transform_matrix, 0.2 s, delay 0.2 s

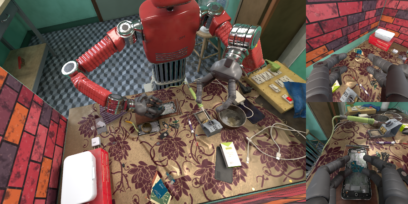R 490 -155 43, -5 83 -56, 100 6 0, 31, tips 18 -23 147, 18 23 147, -18 20 146, -18 -20 145. L 661 -5 290, 61 -61 -50, -71 -70 0, 50, tips 18 33 147, 18 -33 147, -18 -33 147, -18 33 147. Camera 904 -186 744, -55 1 -84, 18 98 -11
right matrix: -0.037 0.998 -0.048 0.490 0.559 0.061 0.827 -0.155 0.829 0.004 -0.560 0.043; gripper: 0.031; thumb: 0.018 -0.023 0.147; index: 0.018 0.023 0.147; middle: -0.018 0.020 0.146; ring: -0.018 -0.020 0.145
left matrix: 0.348 -0.709 0.613 0.661 -0.356 -0.705 -0.613 -0.005 0.867 -0.005 -0.498 0.290; gripper: 0.050; thumb: 0.018 0.033 0.147; index: 0.018 -0.033 0.147; middle: -0.018 -0.033 0.147; ring: -0.018 0.033 0.147

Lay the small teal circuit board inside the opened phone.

right matrix: -0.037 0.998 -0.048 0.490 0.600 0.061 0.798 -0.160 0.799 0.001 -0.601 0.089; gripper: 0.053; thumb: 0.018 -0.036 0.147; index: 0.018 0.036 0.147; middle: -0.018 0.035 0.146; ring: -0.018 -0.036 0.146
left middle: -0.018 -0.033 0.146; ring: -0.018 0.034 0.147
